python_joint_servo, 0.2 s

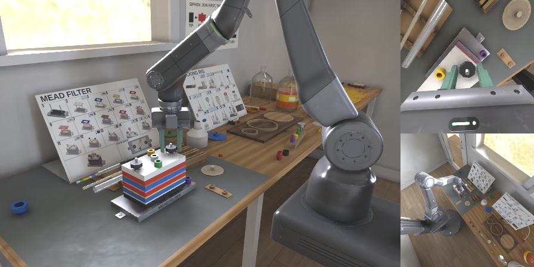R joints -21 38 92 0 50 -117, 524 112 141, 0 0 -100, -66 -75 0, 40. Torso joints 445. Base. Camera -87 732 522, 58 -73 -36, -77 -63 3
arm.servo_j([-0.374, 0.667, 1.598, 0.002, 0.876, -2.046])
arm.gripper.move(0.040)
torso.move(0.445)
base.move(0.000, 0.000, 0.000)

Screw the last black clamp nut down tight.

arm.servo_j([-0.373, 0.669, 1.597, 0.001, 0.876, -2.517])
arm.gripper.move(0.018)
